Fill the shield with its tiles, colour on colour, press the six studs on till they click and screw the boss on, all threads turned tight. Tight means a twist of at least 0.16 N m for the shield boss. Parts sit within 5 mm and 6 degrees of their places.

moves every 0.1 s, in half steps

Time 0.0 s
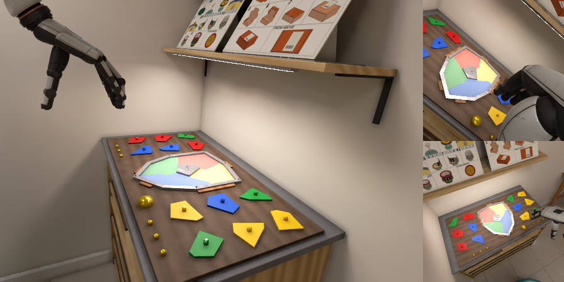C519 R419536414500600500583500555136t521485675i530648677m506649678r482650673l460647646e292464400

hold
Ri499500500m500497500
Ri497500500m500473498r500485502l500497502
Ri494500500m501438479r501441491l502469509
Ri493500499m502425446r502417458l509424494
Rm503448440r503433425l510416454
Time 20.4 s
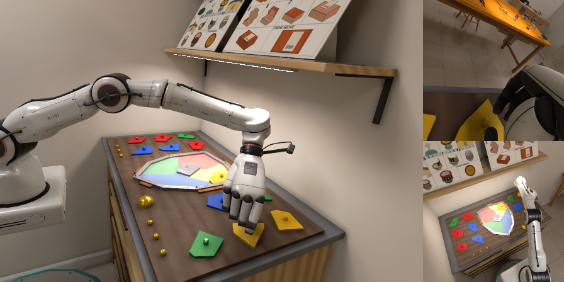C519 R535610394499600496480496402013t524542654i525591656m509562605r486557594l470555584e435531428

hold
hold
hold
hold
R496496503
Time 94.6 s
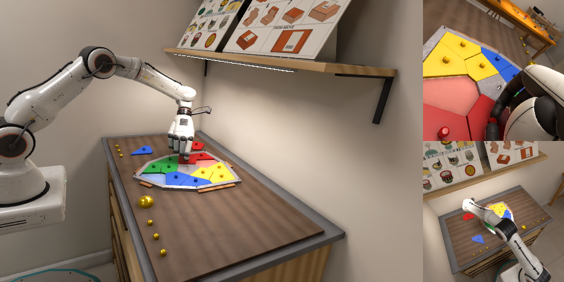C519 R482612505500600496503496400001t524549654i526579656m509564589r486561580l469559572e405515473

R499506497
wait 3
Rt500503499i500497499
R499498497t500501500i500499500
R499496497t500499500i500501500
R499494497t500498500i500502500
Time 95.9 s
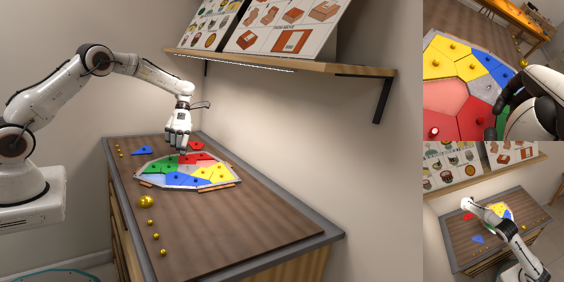C519 R477606507500600496496496400014t525541655i525590657m509563596r486558584l469558576e403513472

R422494529500532500500m499500508r500499508l501498507
R402500537499540502500m499499507r500500506l500500505
R388500543501546503500t500501500m500499506r500501505l501500505
R379500548501550503500m500500503r500500503
R380500546501550503500m500500502r500500503
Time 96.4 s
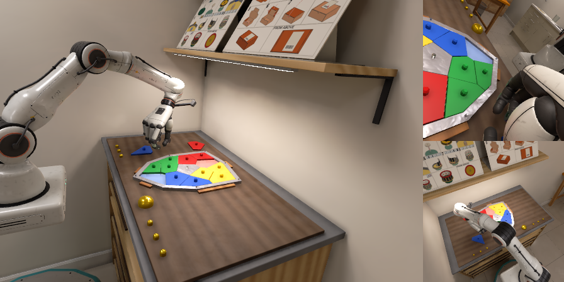C519 R448606518500600496457496410013t525542655i525592657m509562605r486557593l470555584e398512476

R393504541501544503500
R408510534501538503500
R434516522503528504500
R456518516503518504500
R478510507
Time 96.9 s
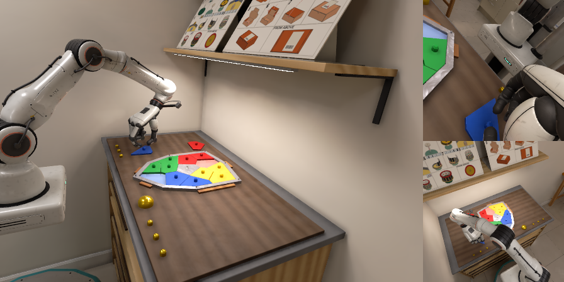C519 R430609526498600496434496425013t525542655i525592657m509561605r486557594l470555584e393510478

R491504500501504503500
hold
hold
R500508496t499502500i500497500
R500520496502500501500t499504500i500495500
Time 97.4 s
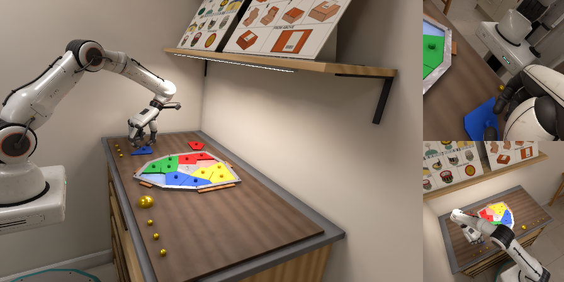C519 R429611526497600497433496425011t524543655i525590657m509561605r486557594l470555584e393511478

R500524496t500504500i501495500
R499518497t500503500i500495500
R499508497t500502500i500495500
R499502497t500502500i500495500
Rt500503500i500495500
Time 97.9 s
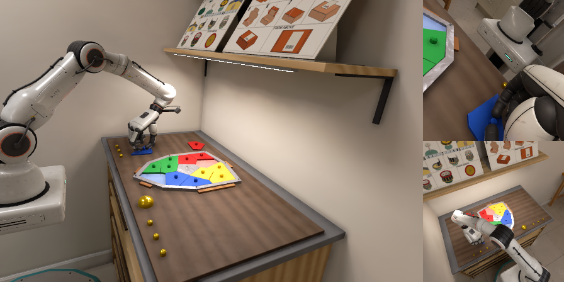C519 R429614526497600497433496425003t524547654i525583656m509561605r486557594l470555584e394512479

Rt500498500i500495500
Ri500496500
R499500497i500496500
Rt500502500i500500501
Rt500505499i500499499m500501498r500500498l500500498
Rt501506498i501497498m500500495r500500496l501500496
R499490497t501504499r500500496l501501496
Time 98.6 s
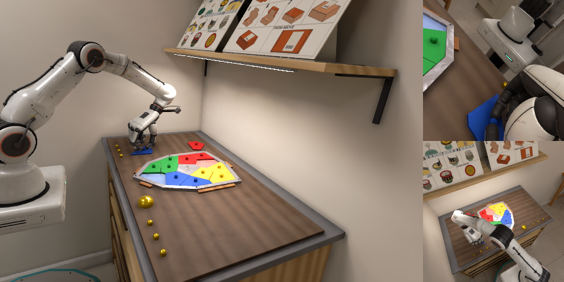C519 R429614526497600497433496425001t524548654i526579656m509562603r486557592l470555582e394512479

R500476496500498500500t501504499m500500495r500500496l501501496
R505460487502492501500t500504499i500496499m500500496r500500496l501501496
R509456473500486500500m500500496r500501496
R516460456500476500500m500500496r500501496l500501497
R521470441500468500500t501505499m500500496r499501496l500501497
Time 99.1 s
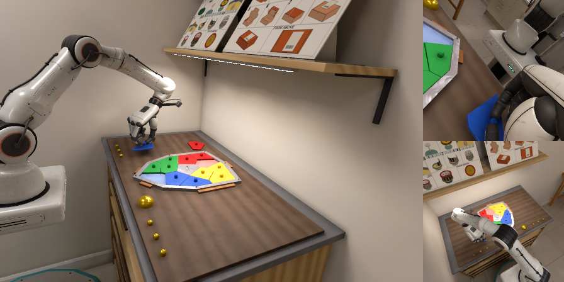C519 R432606521497600498442496418001t524548654i526579656m509562595r486558585l470557576e391506474

R529482427498458499500m500500496r499501496l500501497
R534494416498450499500i501496498m500501496r499501497l500501497
R534500412498448499500
R535498410498448499500m500502498r500502498l500501499
R535498410496448498500
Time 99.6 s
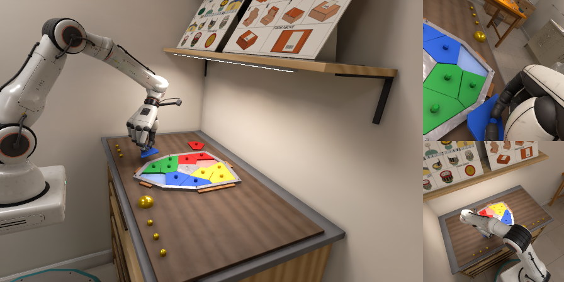C519 R441604499498600498483498401001t524549655i526579657m509563590r486559580l469559572e384496461

R535498410496448498500
R536500408497446496500
R535498410499448497500
R534498412499448497500
R534500412497448496500
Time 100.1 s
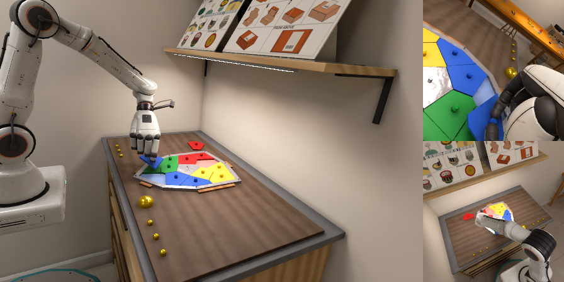C519 R451604475500600498532498405001t524549655i526579657m509564589r486560580l469559572e374487444

R531508419497454496500
R525518434499464497500
R518524453499472497500
R512524468497482496500
R504514484497492496500
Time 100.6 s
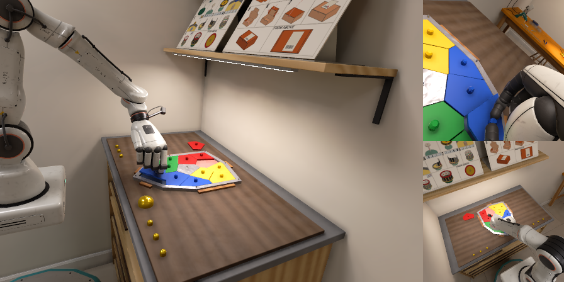C519 R457609460501600498561498420001t524549655i526579657m509564589r486560580l469559572e367484434

hold
hold
R500500500500500500500
hold
hold
